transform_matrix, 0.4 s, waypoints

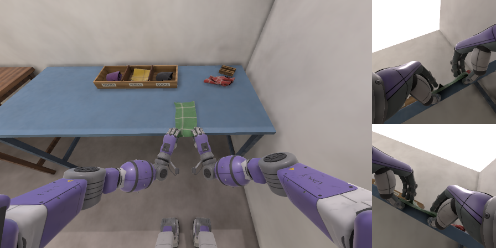R 488 -42 3, 84 30 -46, 46 8 89, 17, tips 15 31 124, 21 62 125, 4 65 125, -13 62 122. L 486 45 3, 83 -31 -46, -46 9 -89, 17, tips 15 -29 124, 21 -62 125, 4 -62 125, -12 -62 122. Base. Head 0 54. Camera 121 0 601, 59 0 -81, 0 -100 0
right matrix: -0.306 0.457 0.835 0.488 0.950 0.082 0.303 -0.042 0.069 0.886 -0.459 0.003; gripper: 0.017; thumb: 0.015 0.031 0.124; index: 0.021 0.062 0.125; middle: 0.004 0.065 0.125; ring: -0.013 0.062 0.122
left matrix: -0.316 -0.457 0.831 0.486 -0.946 0.087 -0.312 0.045 0.070 -0.885 -0.460 0.003; gripper: 0.017; thumb: 0.015 -0.029 0.124; index: 0.021 -0.062 0.125; middle: 0.004 -0.062 0.125; ring: -0.012 -0.062 0.122
base: 0.000 0.000 0.000
head: -0.001 0.943

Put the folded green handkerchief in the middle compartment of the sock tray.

right matrix: -0.306 0.454 0.837 0.485 0.949 0.082 0.303 -0.043 0.069 0.887 -0.456 0.007; gripper: 0.000; thumb: 0.016 0.045 0.120; index: 0.021 0.054 0.123; middle: 0.004 0.060 0.123; ring: -0.013 0.058 0.122
left matrix: -0.315 -0.452 0.834 0.484 -0.947 0.086 -0.311 0.045 0.069 -0.888 -0.455 0.008; gripper: 0.007; thumb: 0.015 -0.036 0.124; index: 0.021 -0.057 0.125; middle: 0.004 -0.057 0.125; ring: -0.012 -0.057 0.122
head: -0.002 0.942
